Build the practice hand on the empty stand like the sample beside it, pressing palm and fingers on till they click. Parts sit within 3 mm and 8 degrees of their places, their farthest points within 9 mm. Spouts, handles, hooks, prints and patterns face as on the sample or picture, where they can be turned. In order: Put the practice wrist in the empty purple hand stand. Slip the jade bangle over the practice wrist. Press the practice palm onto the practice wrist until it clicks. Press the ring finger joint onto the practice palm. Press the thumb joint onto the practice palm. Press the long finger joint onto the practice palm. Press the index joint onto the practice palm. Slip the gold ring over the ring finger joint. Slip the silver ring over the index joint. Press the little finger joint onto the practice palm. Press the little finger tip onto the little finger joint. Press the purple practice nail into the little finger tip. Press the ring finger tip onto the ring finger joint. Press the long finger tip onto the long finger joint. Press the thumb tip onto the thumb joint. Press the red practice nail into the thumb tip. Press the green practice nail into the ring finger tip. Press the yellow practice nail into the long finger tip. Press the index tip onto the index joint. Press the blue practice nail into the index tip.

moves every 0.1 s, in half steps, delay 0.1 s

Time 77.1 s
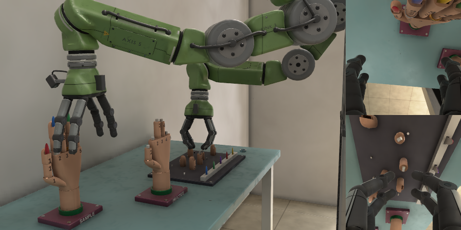C509 R518575548494598480595500470027t518478647i518522646m482522646r482478646e597510539 L455542440500600500538500593126t518574647i518426647m482426647r482574647e530495447

R504538499
R502530499
R503520501
R503510501
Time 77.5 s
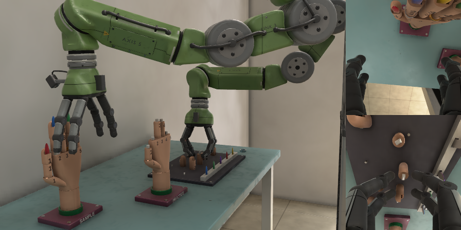C509 R518582547494598480595500470027t518478647i518522646m482522646r482478646e596512539 L455542440500600500538500593126t518574647i518426647m482426647r482574647e530495447

hold
hold
Rt500503500i500498500m500498500r500503500
Rt500506500i500495500m500496500r500505500
Rm500496500
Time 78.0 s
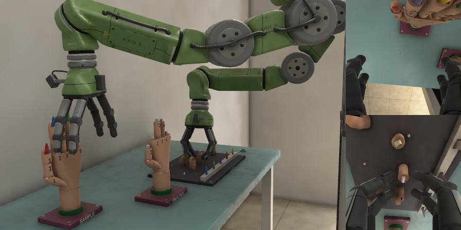C509 R519583548494598480595500470025t518480647i518521646m482521646r482479647e596513539 L455542440500600500538500593126t518574647i518426647m482426647r482574647e530495447

Rt500506500i500495500m500496500r500505500
Rt500506500i500495500m500496500r500505500
Rt500506500i500495500m500496500r500505500
Rt500500499i500500499m500496500r500505500
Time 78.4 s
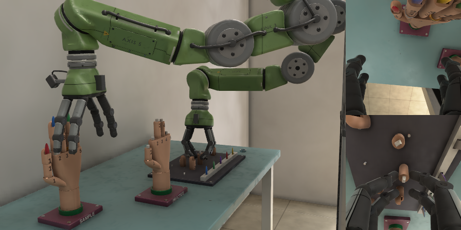C509 R519583548494598480595500470015t518486647i518517647m482516646r482485647e596513539 L455542440500600500538500593126t518574647i518426647m482426647r482574647e530495447

Ri500500499m500496500r500505500
Rm500496500r500505500
Rm500495500r500505500
Rm500495500r500505500
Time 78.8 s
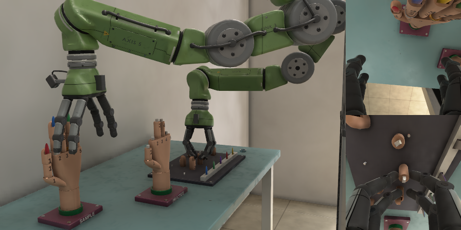C509 R519583548494598480595500470016t518485646i518517646m482512646r482491647e596513539 L455542440500600500538500593126t518574647i518426647m482426647r482574647e530495447

Rm500495500r500505500
Rm500495500
Rt500502500i500497500m500497499r500503499
Rt500507497i500490496m500490495r500510494
Rt500512495i500483493m500484491r500517490
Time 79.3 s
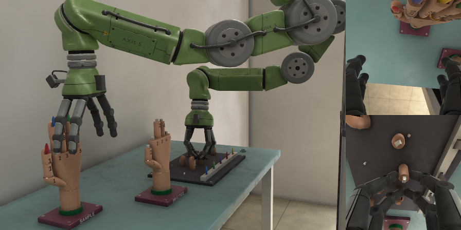C509 R519583548494598480595500470016t518485646i518517646m482508647r482494647e596513539 L455542440500600500538500593126t518574647i518426647m482426647r482574647e530495447

R502498499t500513494i500481492m500482490r500519489
R502492499r500519490
R502482499m500482491
R502472499
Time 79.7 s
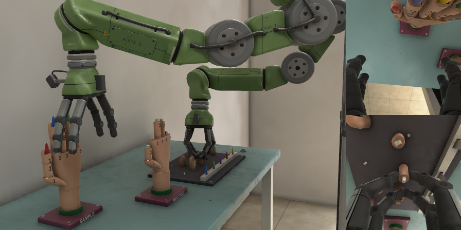C509 R519582547494598480595500470012t518487646i518515646m482506646r482496646e596512539 L455542440500600500538500593126t518574647i518426647m482426647r482574647e530495447

R499464496
R487452481
R475442462
R463436445
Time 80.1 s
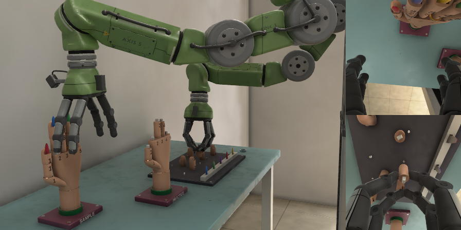C509 R517575546493598480595500470012t518487646i518515646m482506646r482496646e596511539 L455542440500600500538500593126t518574647i518426647m482426647r482574647e530495447

R455434433
R451436428
R450440426
R450442426
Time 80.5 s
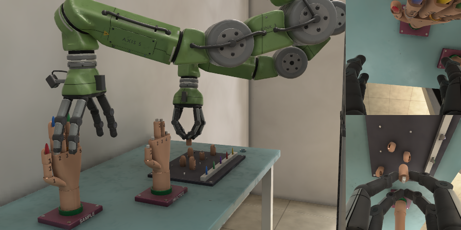C509 R508561533494598481595500470012t518487646i518515646m482506646r482496646e589508540 L455542440500600500538500593126t518574647i518426647m482426647r482574647e530495447

R450442424
R449444422
R449446422e434474478
R449448422e431470474
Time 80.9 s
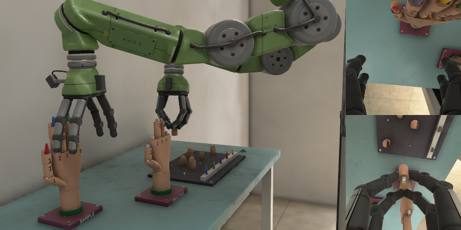C509 R497550517494598481595500470012t518487646i518515646m482506646r482496646e576505538 L455542440500600500538500593126t518574647i518426647m482426647r482574647e530495447

R448450420e431470470
R452454417e432472466
R455454416e435472462
R462460411e442472458
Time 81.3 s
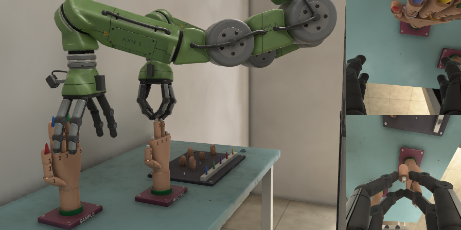C509 R486539500494598481595500470012t518487646i518515646m482506646r482496646e561499532 L455542440500600500538500593126t518574647i518426647m482426647r482574647e530494447

R474468408e454474456
R500484418
R523498436
R531506460499502503500
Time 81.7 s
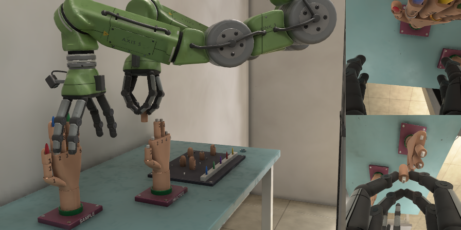C509 R480533481494598481595500470012t518487646i518515646m482506646r482496646e552493523 L454542440500600500538500593126t518574647i518426647m482426647r482574647e530494447

R528506482
R518504496
hold
hold
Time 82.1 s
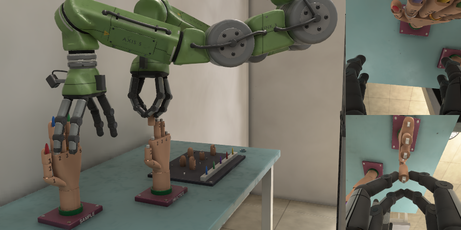C509 R485534475493598481595501469012t518487646i518515646m482506646r482496646e555495521 L455542440500600500538500593126t518574647i518426647m482426647r482574647e530494447

R500498500
R503500501t500515493i500478490m500478488r500523487
R503508503499498498500t500524487i500466481m500467477r500534476
R502516508t500527485i500462477m500463473r500537472
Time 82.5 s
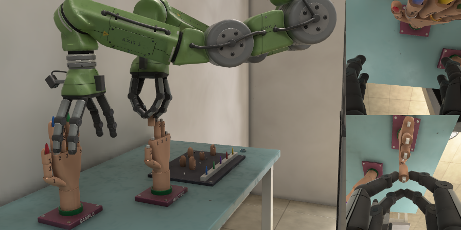C509 R485535475493598480595500469012t518487646i518515646m482506646r482496646e555496521 L454542440500600500538500593126t518574647i518426647m482426647r482574647e530494447

R502524508499498498500r500537472
R502528508499498498500m500463473
R503526503
R503522501
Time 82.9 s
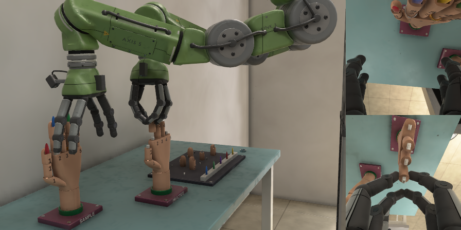C509 R485540476495598480596499471011t518488645i518515645m482506645r482497645e555497522 L455542440500600500538500593126t518574647i518426647m482426647r482574647e530494447

R503518503
R504516505
R504520505
R504526505
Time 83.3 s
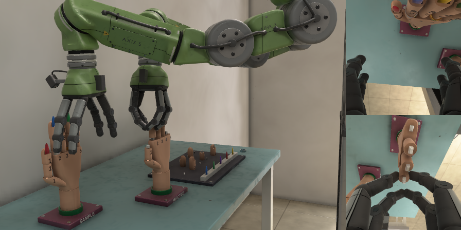C509 R485543476495598480596499471011t518488645i518515645m482506645r482497645e555499522 L455542440500600500538500593126t518574647i518426647m482426647r482574647e530494447

R504530505
R504532505
R504526507
hold
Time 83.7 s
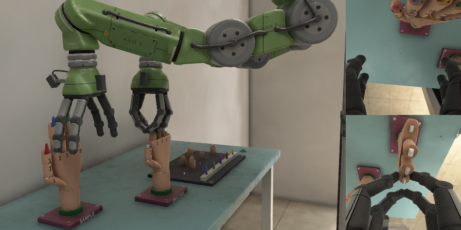C509 R485545476495598480596499471010t518489645i518515645m482506645r482497645e555500522 L455542440500600500538500593126t518574647i518426647m482426647r482574647e530494447

hold
R504516505
R503506503
R503498501497502499500
R502492499498502501500
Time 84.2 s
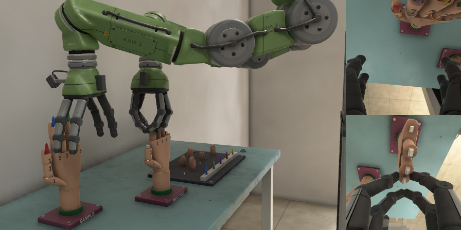C509 R485544476495598480596499471011t518488645i518515645m482506645r482497645e555500522 L455542440500600500538500593126t518574647i518426647m482426647r482574647e530495446

R502490499
hold
hold
R504498501500500500500
hold
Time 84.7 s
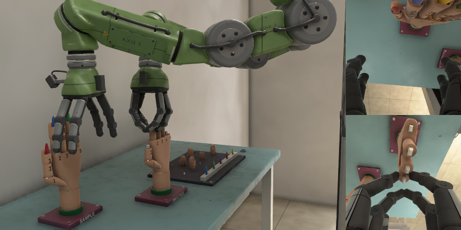C509 R485544476495598480595498470011t518488645i518515645m482506645r482497645e556500522 L455542440500600500538500593126t518574647i518426647m482426647r482574647e530494447

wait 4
R503498501m500464473r500536472
Rm500465473r500535472
Rt500519490i500471485m500474483r500526482
Rt500506498i500491497m500494496r500506496
Rt500499500i500501500m500504500r500496500
Rt500499500i500501500m500505500r500495500
Rt500498500i500501500m500505501r500495501
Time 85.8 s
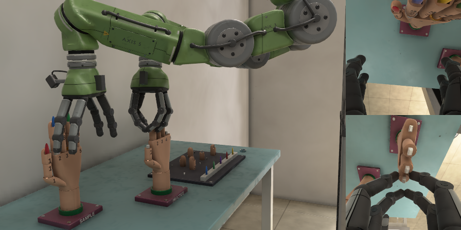C509 R485544476495598480595498470014t518486646i518517646m482508645r482494645e555500522 L455542440500600500538500593126t518574647i518426647m482426647r482574647e530494447

Rt500498500i500501500
Rt500493500i500506500m500508501r500492501
Rt500492500i500509500m500511500r500486500
Rt500495500i500507500m500510500r500488500
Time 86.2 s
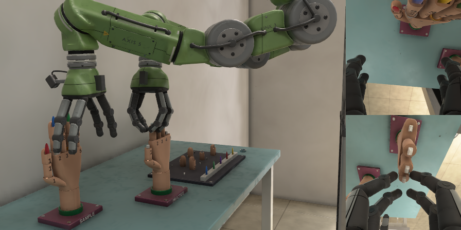C509 R485544476495598480595498470022t518482646i518520646m482514646r482488646e555499522 L455542440500600500538500593126t518574647i518426647m482426647r482574647e530494447

Rt500499501i500502501m500506501
R503496501i500498501r500497501
R503488501i500496501
R502476499i500497500
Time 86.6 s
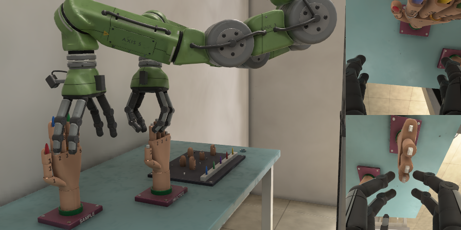C509 R485544476495598480595498470029t518479647i518524647m482522647r482478646e555499522 L455542440500600500538500593126t518574647i518426647m482426647r482574647e530494447

R502464499
R502456499m500499500r500501500
R503464501
R503476501
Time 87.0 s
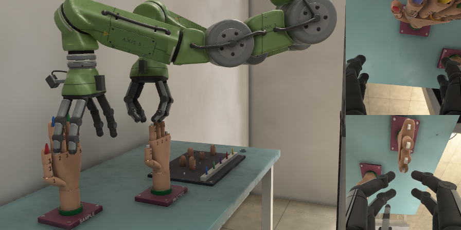C509 R485536476495598480595498470027t518479647i518522647m482522647r482478647e554497522 L455542440500600500538500593126t518574647i518426647m482426647r482574647e530494447

R503488501
hold
hold
hold
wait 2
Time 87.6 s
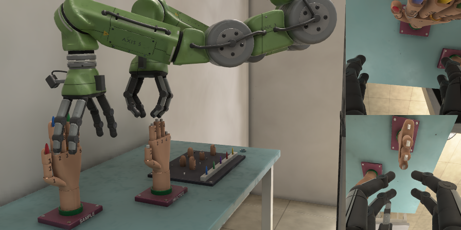C509 R484534476495598480595498470027t518479647i518522647m482522647r482479647e554495521 L455542440500600500538500593126t518574647i518426647m482426647r482574647e530494447

R505500503
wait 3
Rt500496501i500503501m500503501r500496501
Rt500483504i500517504m500517504r500483504
Rt500467504i500536504m500536504r500464504
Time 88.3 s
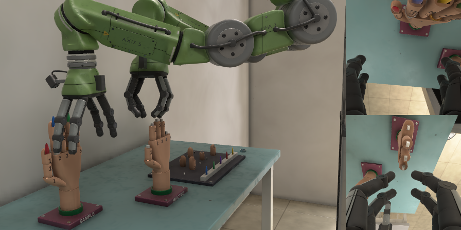C509 R485534476495598480595498470027t518478647i518522647m482522647r482478647e554495522 L455542440500600500538500593126t518574647i518426647m482426647r482574647e530494447

Rt500459500i500545499m500545499r500455499
Rt500464496i500538496m500538496r500462496
Rt500477495i500522495m500522495r500478495
hold
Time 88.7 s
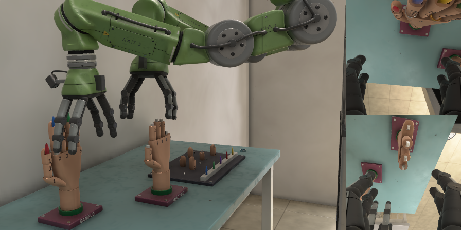C509 R485534476495598480595498470112t518437649i518564649m482564649r482435649e554495522 L455542440500600500538500593126t518574647i518426647m482426647r482574647e530494447

hold
hold
hold
R503498503t500501500i500499500r500501500
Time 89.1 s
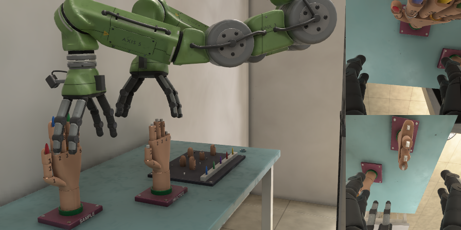C509 R485534476495598480595498470126t518426646i518574647m482574647r482426647e554495522 L455542440500600500538500593126t518574647i518426647m482426647r482574647e530494447

R504502513t500510500i500494500m500494500r500506500
R504508526500498500500t500513500i500488500m500488500r500512500
R503520547502494499500t500512500i500489500m500489500r500512500
R504528570504492501500t500508500i500489500m500489500r500511500
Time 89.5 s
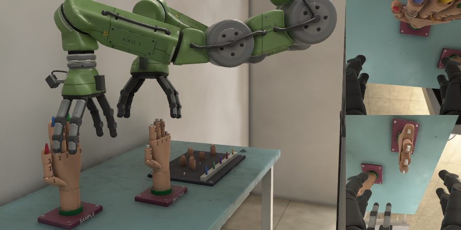C509 R485535479496598480596498471117t518434647i518568647m482568647r482432647e555496523 L455542440500600500538500593126t518574647i518426647m482426647r482574647e530494447

R505534587504490501500t500506501i500489500m500489500r500511500
R506538595504488499500t500505500i500489500m500489500r500511500
R505542599506488498500t500505500i500489500m500489500r500511500
R505542599506488500500t500506500i500489498m500489499r500511498
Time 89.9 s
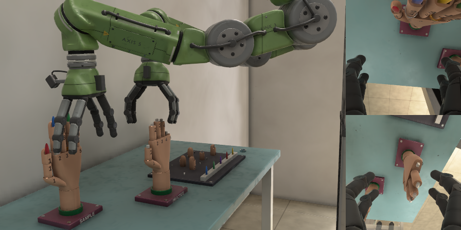C509 R486542495497598482597498478094t518443647i518554647m482554647r482446647e559499530 L455542440500600500538500593126t518574647i518426647m482426647r482574647e530494447

R505540599506488500500t500507500i500489494m500489495r500512493
R507540599506488500500t500508500i500488489m500489490r500512488
R507542599506488500500t500509498i500487486m500487485r500512486
R507542599506488500500t500509494i500489489m500489488r500511490
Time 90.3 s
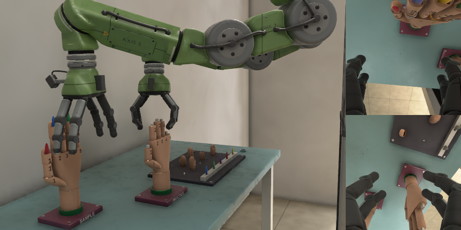C509 R486551516499599485599499486072t518451647i518539642m482540643r482462641e563502536 L455542440500600500538500593126t518574647i518426647m482426647r482574647e530494447

R505540599506488500500t500509491i500490494m500490493r500510495
R505540599506488500500t500509488i500498498m500497498r500503498
R505542599504488501500t500511489i500496499m500496499r500504499
R505542599504490501500t500510493m500497500e497504524
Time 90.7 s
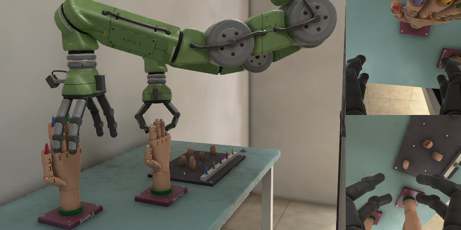C509 R487560537501599489600499495048t518463638i518527631m482528631r482473631e564504541 L455542440500600500538500593126t518574647i518426647m482426647r482574647e530494446

R505540597507490502500t500508497i500497500e495502523
R507540597507488502500t500498502i500495499m500495499r500505499e493502523
R507540599507488502500t500506497i500487495m500487495r500513495
R505540599507488502500t500502498i500497499m500497499r500503499
